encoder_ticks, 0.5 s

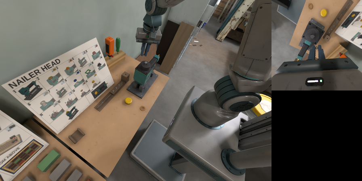R joints -28 21 -41 118 18 48 27, 477 -49 261, 0 0 -100, 77 64 0, 9. Torso joints 595. Base. Camera 253 453 650, 24 -56 -79, -81 -57 16
1728,2281,1580,3387,2254,2597,2351,9,595,0,0,2048

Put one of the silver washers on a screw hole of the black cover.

1787,2336,1627,3420,2312,2518,2267,7,595,0,0,2048
